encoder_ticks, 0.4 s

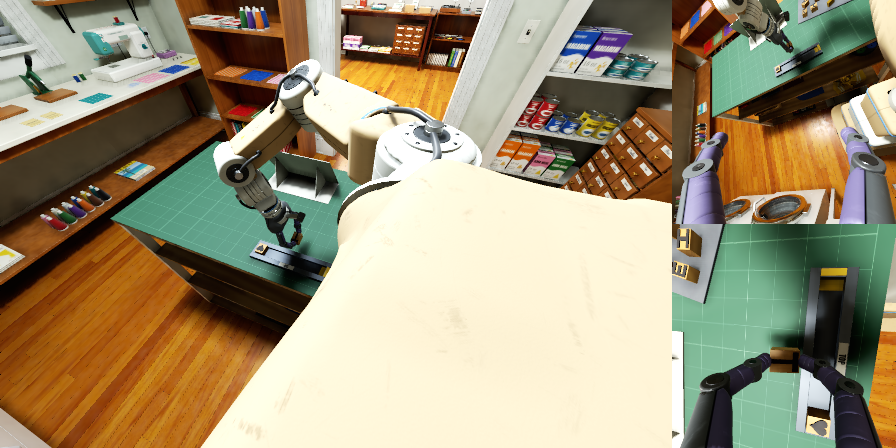R joints 89 47 -121 96 -76 -3 48, 305 -428 937, -21 -20 -96, -3 98 -20, 27, tips 0 -21 145, 0 23 146. L joints 113 33 -72 142 -66 5 -169, 289 45 1251, 26 -58 -77, -88 19 -43, 126, tips 0 75 146, 0 -74 147. Torso joints 639. Base. Head -70 50. Camera 43 -73 1504, 22 -60 -77, -94 -34 0
3063,2586,677,3138,1186,2017,2598,27,0,-21,145,0,23,146,3328,2424,1230,3663,1293,2100,128,126,0,75,146,0,-74,147,639,0,0,2048,1251,2617

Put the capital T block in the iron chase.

3044,2409,659,2853,1223,2191,2511,13,0,4,134,0,-16,127,3329,2424,1231,3664,1294,2100,129,126,0,75,146,0,-74,147,639,0,0,2048,1251,2617
